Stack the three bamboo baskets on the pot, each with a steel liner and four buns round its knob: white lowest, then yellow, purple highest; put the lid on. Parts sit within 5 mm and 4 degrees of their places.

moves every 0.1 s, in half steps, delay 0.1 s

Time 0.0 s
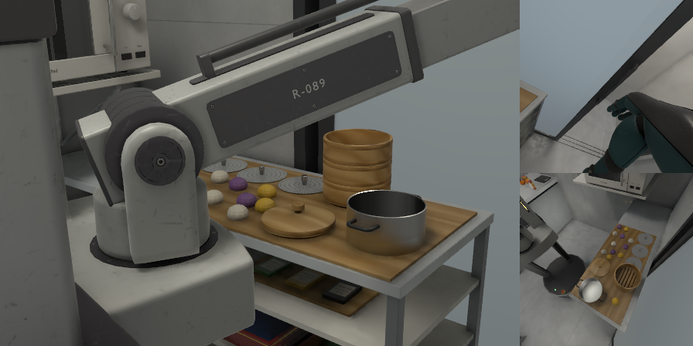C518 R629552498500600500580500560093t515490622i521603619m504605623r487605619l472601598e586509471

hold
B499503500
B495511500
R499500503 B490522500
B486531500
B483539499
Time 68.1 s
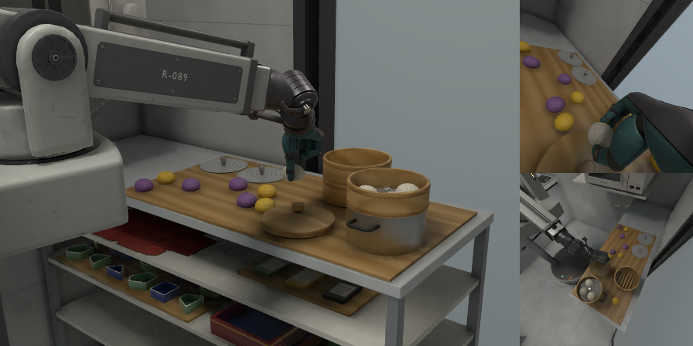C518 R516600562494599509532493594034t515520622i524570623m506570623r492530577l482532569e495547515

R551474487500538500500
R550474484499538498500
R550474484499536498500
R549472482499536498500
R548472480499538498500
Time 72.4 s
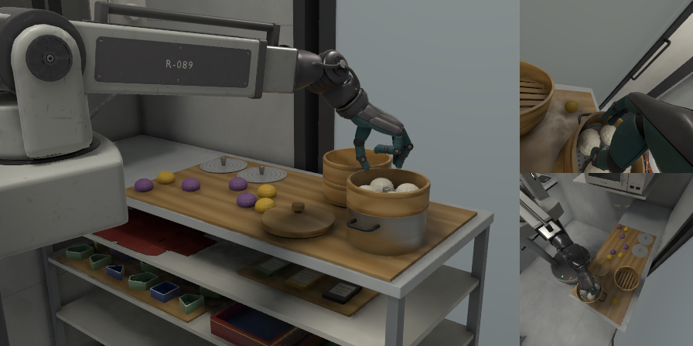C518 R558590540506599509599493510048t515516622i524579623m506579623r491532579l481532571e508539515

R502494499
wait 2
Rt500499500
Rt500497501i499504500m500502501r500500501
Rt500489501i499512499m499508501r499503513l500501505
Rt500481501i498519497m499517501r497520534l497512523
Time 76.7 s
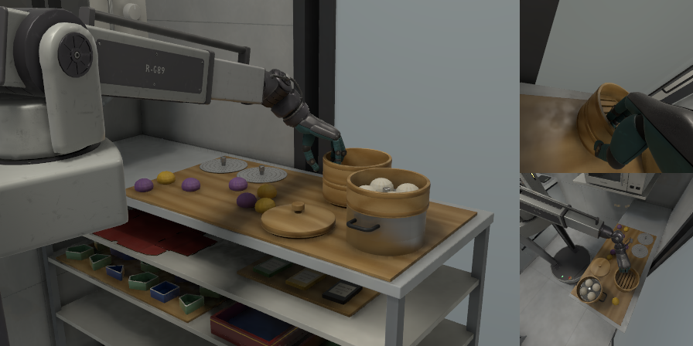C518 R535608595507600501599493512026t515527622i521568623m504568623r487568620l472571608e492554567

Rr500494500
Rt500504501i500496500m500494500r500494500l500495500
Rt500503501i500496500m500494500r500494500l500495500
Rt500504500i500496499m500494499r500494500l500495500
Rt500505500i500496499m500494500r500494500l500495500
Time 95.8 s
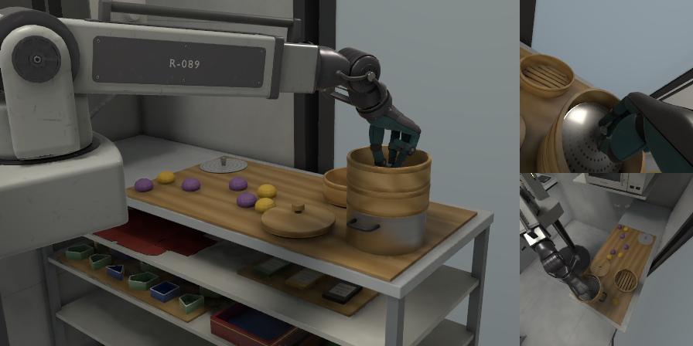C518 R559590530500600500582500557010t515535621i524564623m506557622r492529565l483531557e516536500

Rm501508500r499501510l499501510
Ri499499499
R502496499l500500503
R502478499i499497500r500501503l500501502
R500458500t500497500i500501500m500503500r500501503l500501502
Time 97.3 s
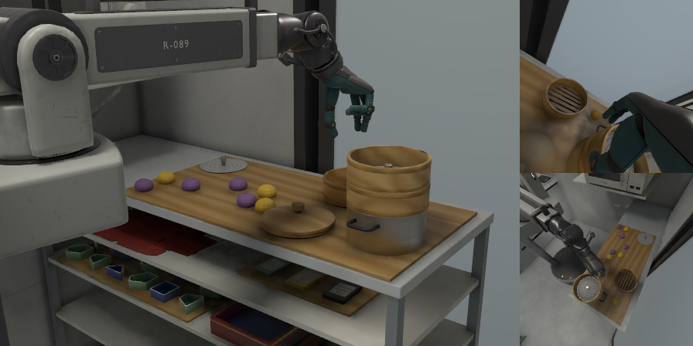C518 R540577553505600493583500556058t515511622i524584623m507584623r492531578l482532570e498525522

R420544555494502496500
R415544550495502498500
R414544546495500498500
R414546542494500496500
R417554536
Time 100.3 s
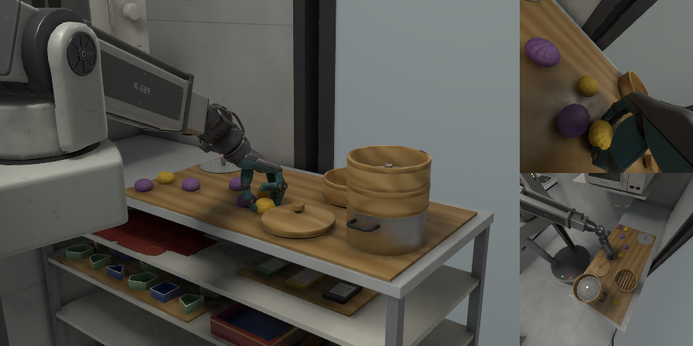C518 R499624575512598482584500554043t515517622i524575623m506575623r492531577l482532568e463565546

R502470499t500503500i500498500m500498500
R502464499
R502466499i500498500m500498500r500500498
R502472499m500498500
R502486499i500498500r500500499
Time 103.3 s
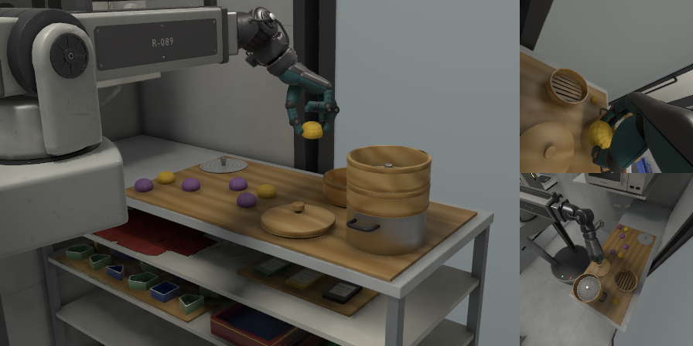C518 R526574551506598480595500530039t515518622i524572623m506573623r491531577l482532569e481524531

R577486434497512499500
R577486434499512498500
R579486433499512498500
R579486433499510498500
R575490434499508498500
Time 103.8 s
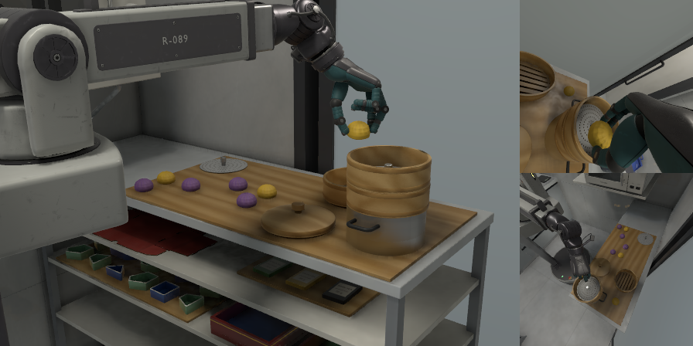C518 R547570532504598479598500519039t515518622i524572623m506573623r491531577l482532569e498521519

R563508445500506500500
R549526458
R529534478
R512532492
R502520499
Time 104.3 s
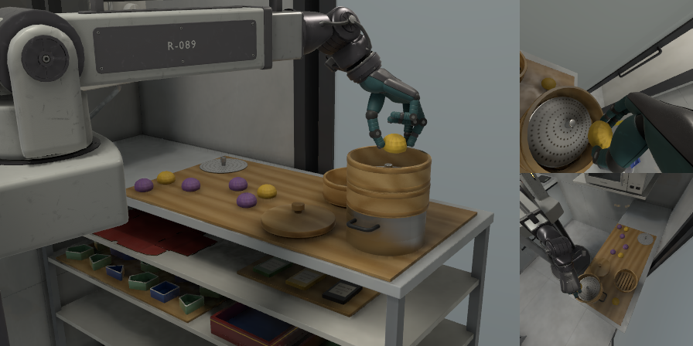C518 R560575521503598479599501516039t515518622i524572623m506573623r491531577l482532569e511524510

hold
hold
hold
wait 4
R502518499
R502536499
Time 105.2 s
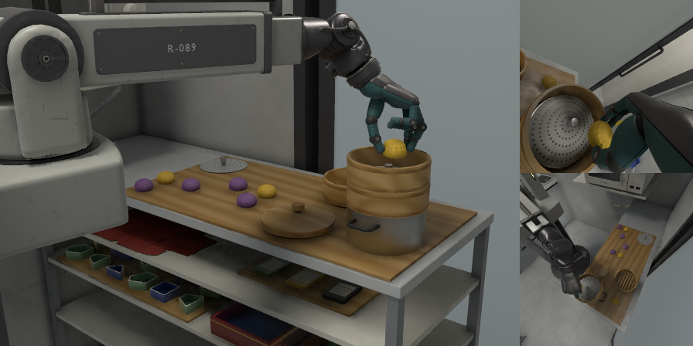C518 R560577521503598479599500516039t515518622i524572623m506573623r491531577l482532569e511526510

R502548499
R502552499
R502544499t500501500i500501500m500501500
R501532502t500498500i500505500m500504500r500501500l501500501
R501518502t500497500i500507500m500507500r500501501
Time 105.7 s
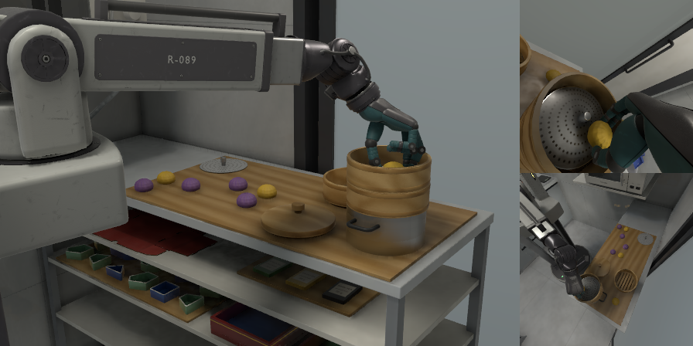C518 R560588521503598479599500516039t515518622i524572623m506573623r491531577l482532569e511535510

Rt500497500i500506500l500500502
hold
hold
R502480504
R500456509t500498500i500502500m500502500
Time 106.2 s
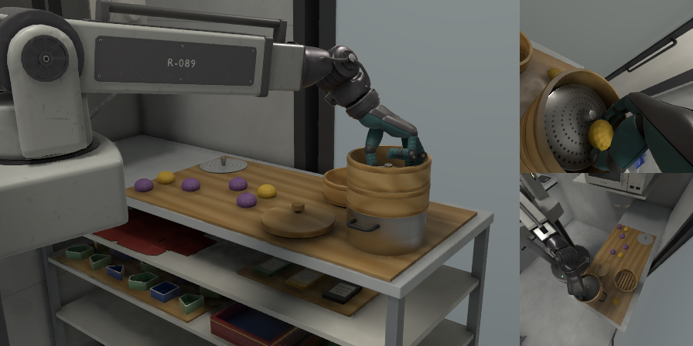C518 R560591521503598479599500516050t515515622i524580623m506580623r491532578l481532571e511537510

R498434510500498500500t500496500i500504500m500504500
R496420515501494502500
R483420530503488503500
R466432546503482503500
R451468562504478505500
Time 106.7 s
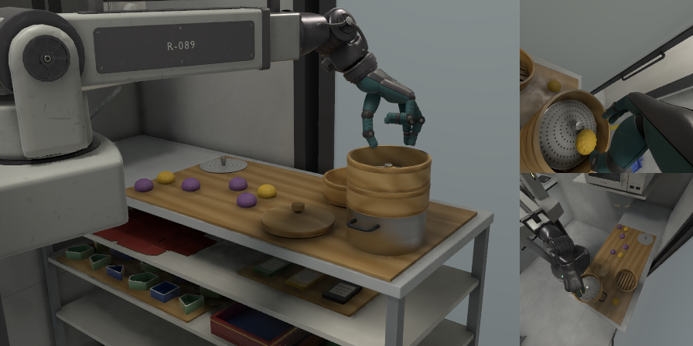C518 R558573526504598480598501521057t514512622i524584623m507584623r491532579l481532571e509522512

R444506574507476506500
R440528580507474506500
R440536580507474506500
R441538578508472507500
R441538578508472507500
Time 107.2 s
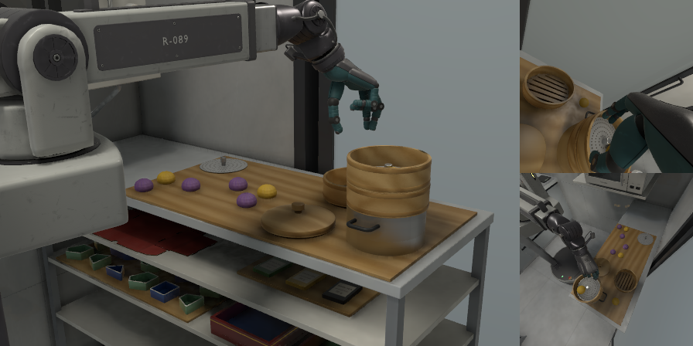C518 R542573545504599485590503542057t515511622i524584623m507584623r491532579l481532571e498522521

R443538577510472507500
R441538578510470507500
R441538578510470507500
R441538578508470507500
R441538578508470507500
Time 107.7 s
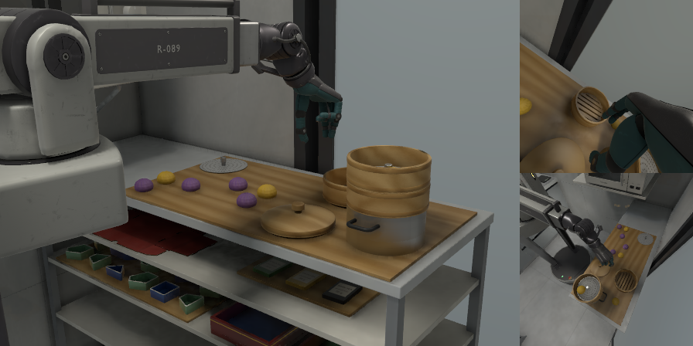C518 R526583567501600493575504566057t515511622i524584623m507584623r491532579l481532571e490530531

R443538577510472507500
R443538577510472507500
R443538577508474507500
R446550573507476506500
R452562564507476506500
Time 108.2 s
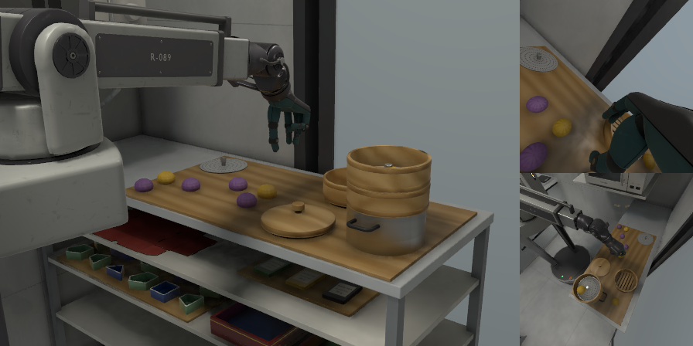C518 R509593589497600499555503583057t515511622i524584623m507584623r491532579l481532571e485538544

R467570544507480506500
R483572525506486504500
R494560511503490503500
R499544503502494504500
R502522499
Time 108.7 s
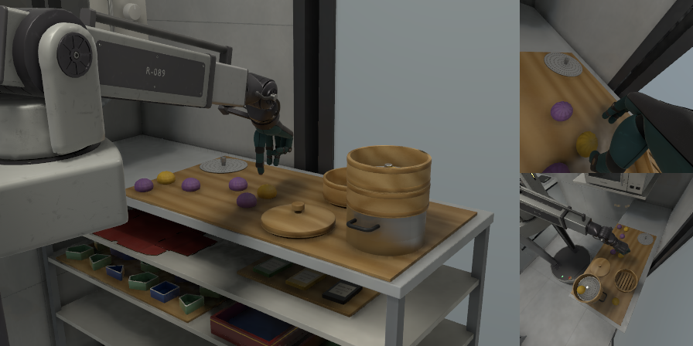C518 R501610600494600502541500591057t515511622i524584623m507584623r491532579l481532571e483553551

hold
hold
R501516497
R500532496500498500500
R503544497
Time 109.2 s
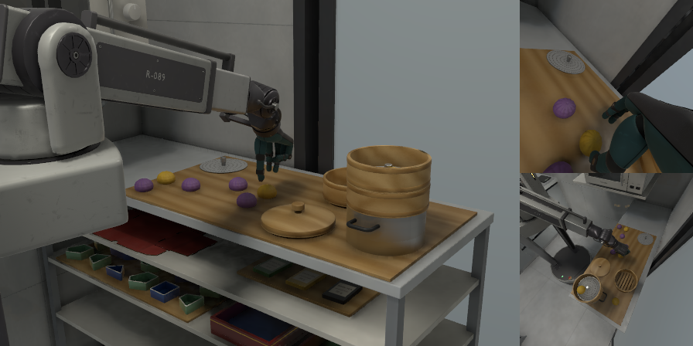C518 R501614600492600503540500592057t515511622i524584623m507584623r491532579l481532571e484557551

R504546498t500501500i500501500m500498500
R501540497t500505500i500498500m500495500
R502528499i500494500
R502514499i500492500m500495500
Rm500495500
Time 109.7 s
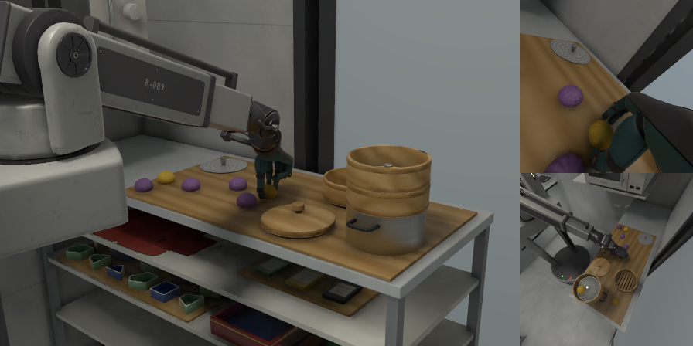C518 R500625599493600503539500592051t515515622i524582623m506580623r491532579l481532571e484566551

Ri500500499
R502500499t500502500i500498500m500498500
Rt500503500
R502498499t500499500i499500500
Rt500503500i500498500m500497500r500499498l501500499
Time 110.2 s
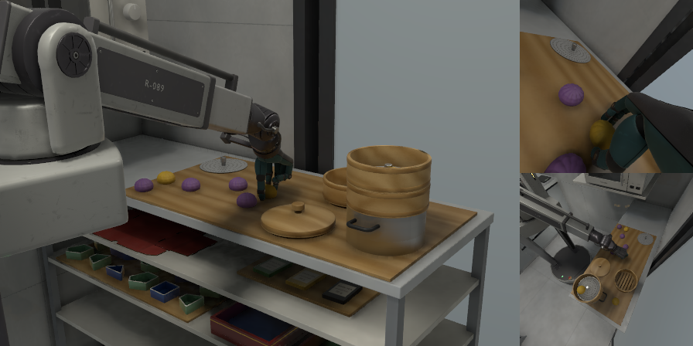C518 R500625599493600503539500592044t515517622i524577623m506576623r491532579l481532571e484567551

Rm500496499r500499496l501500497
R502492499i500497500
R502480499t500503499m500497499r500499496l501500497
R502468499i500498500
R502462499m500498500l501500500
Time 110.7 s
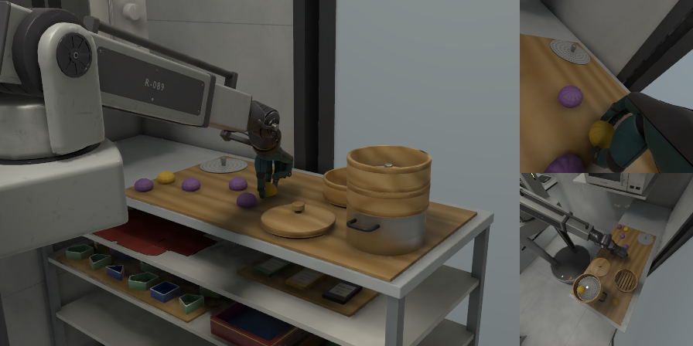C518 R500623599493600503539500592041t515518622i524575623m506573622r491531575l482532567e484565551

R502466499
R502474499t500501500r500500501
R502486499l501500502
R504494498
hold
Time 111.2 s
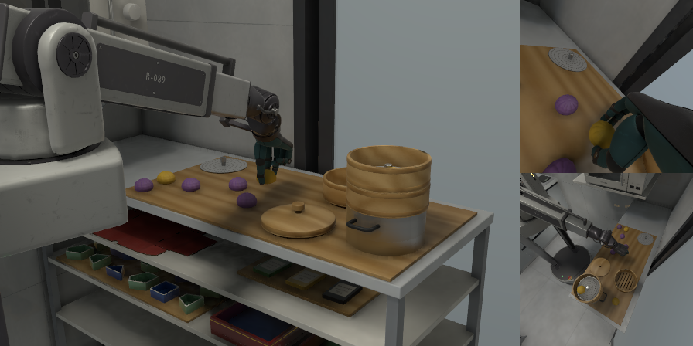C518 R500615599493600503539500592040t515518622i524574623m506572623r491530575l482531567e484558551

hold
Rl500501501
Rr500501500
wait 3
R502496499
R505480496
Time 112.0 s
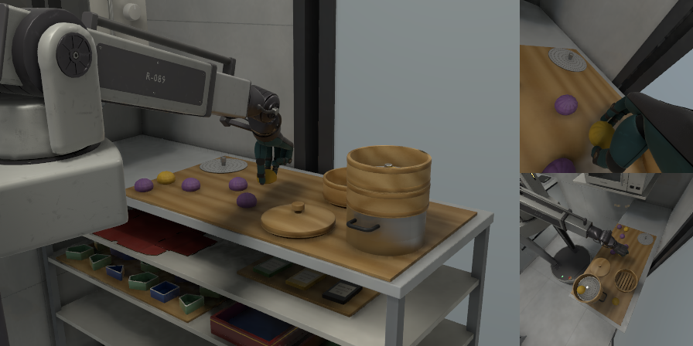C518 R501615599493600503539500592040t515518622i524574623m506572623r491531576l482532569e484558551

R509462487500498500500
R524454467500494500500
R539450447500492500500
R547450434500492500500
R551450430500490500500r500499500
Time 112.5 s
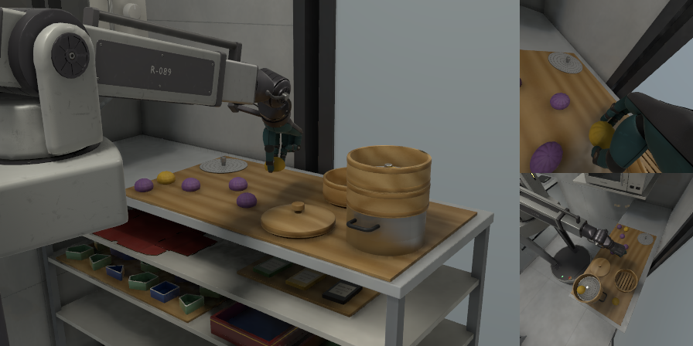C518 R507604590493600503535500594040t515518622i524574623m506572623r491531576l482532569e488550544

R554448427500488500500
R556448426500488500500
R553450425498486501500
R554448427498486501500
R554448427500488500500
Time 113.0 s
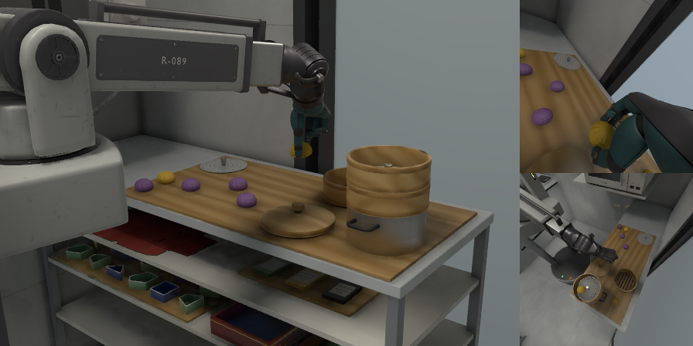C518 R521590570493600502524500597040t515518622i524574623m506572623r491531577l482532569e502538527

R554450427500488500500
R554450427498486501500
R554450427498486501500
R554448427498488501500
R554450427498488501500
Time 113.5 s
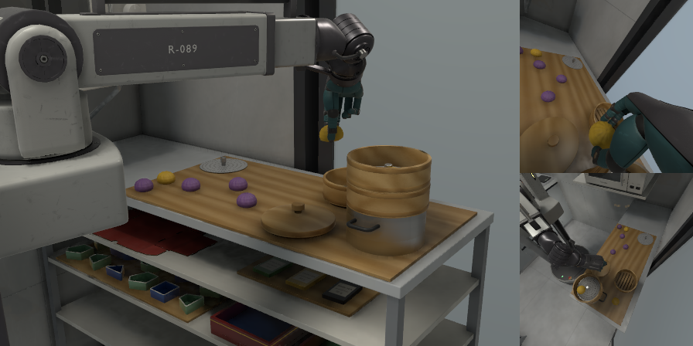C518 R535576550492600501512499599040t515518622i524574623m506572623r491531577l482532569e516526510

R556456426498488501500
R555470428498490501500
R542506443500492500500
R529540462500494500500
R516548482498494501500
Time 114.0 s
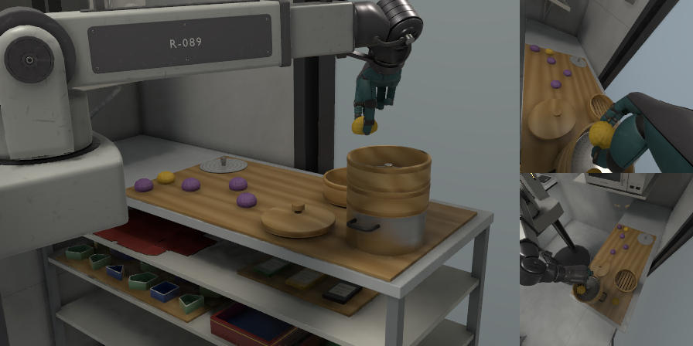C518 R547570532492600501502499600040t515518622i524574623m506572623r491531577l482532569e531520495

R506538495
R502520499
R500508500
hold
R501500502
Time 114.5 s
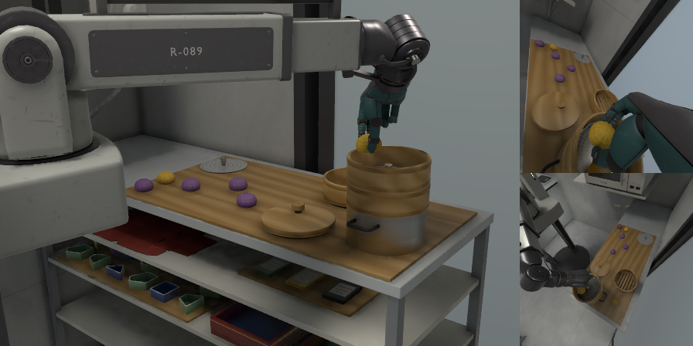C518 R549577530492600500500500600040t515518622i524574623m506572623r491531577l482532569e533526494

hold
hold
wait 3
R501518502
R501536502
R501548502
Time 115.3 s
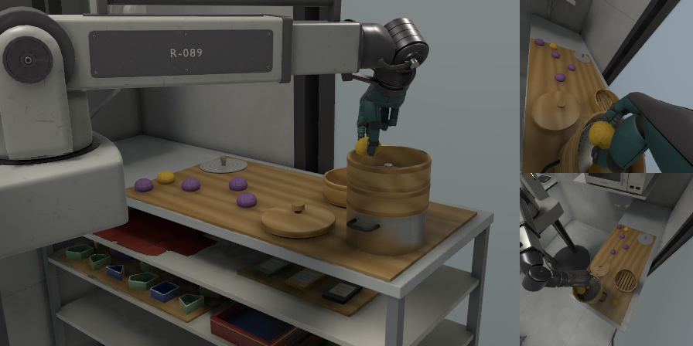C518 R548580531492600500500500600040t515518622i524574623m506572623r491531577l482532569e533527494

R500552500m500499500l501500501
R502544499t500501500i500501500m500501500
R502532499t500499500i500504500m500505500r500500501l500500502
R503516501t500497500i500506500m500507500r500501501
Rm500506500
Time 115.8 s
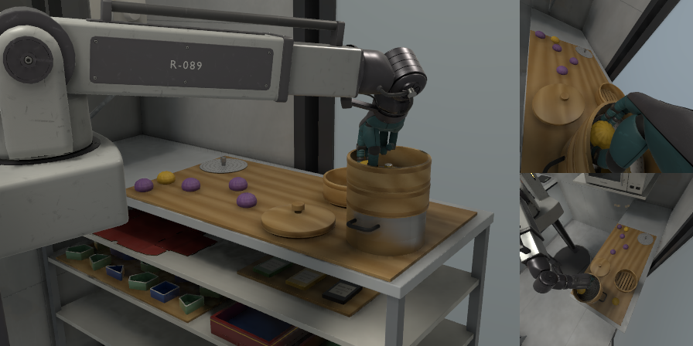C518 R549591531492600500500500600044t515517622i524577623m507576623r491531578l482532570e533537494

R500500500
hold
hold
hold
R503478501
R504454500t500497500i500502500m500503500
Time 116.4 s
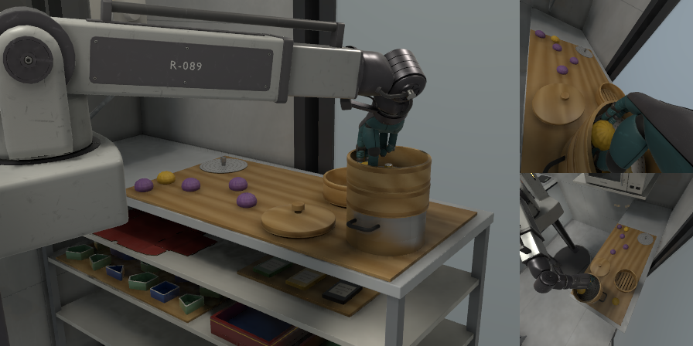C518 R548590531492600500500500600050t515515622i524580623m507580623r491532578l482532570e533538494

R502430504500498500500t500496500i500504500m500504500
R490418511501496497500
R463444535501492497500
R436480556501490497500
R422506569503488497500
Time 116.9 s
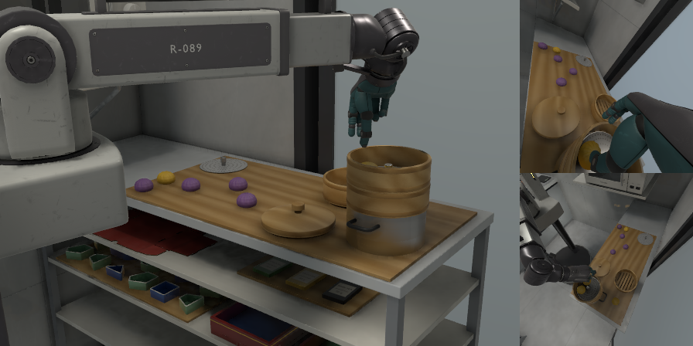C518 R543574536494600500496500600057t514511622i524584623m507584623r491532578l482532570e530524497

R418520571503488497500
R421526572502486495500
R420528570504486494500
R420528570505486496500
R420528570505484496500
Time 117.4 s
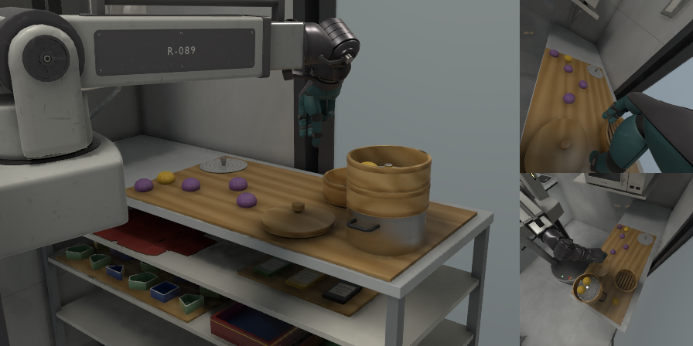C518 R521580555499600501483499599057t515511622i524584623m507584623r491532578l482532570e511528512

R420528570504484494500
R420526570504484494500
R419526568504484494500
R419528568504482494500
R420528570504482494500
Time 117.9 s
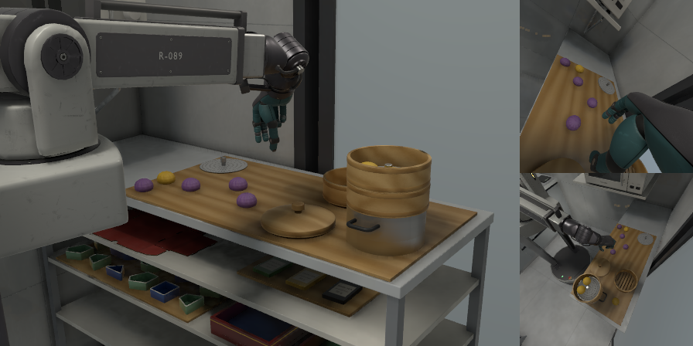C518 R498587575505600504468498595057t515511622i524584623m507584623r491532578l482532570e494534528

R422528569505484496500
R420526570505484496500
R420526570504484494500
R420528570504484494500
R420526570505484496500
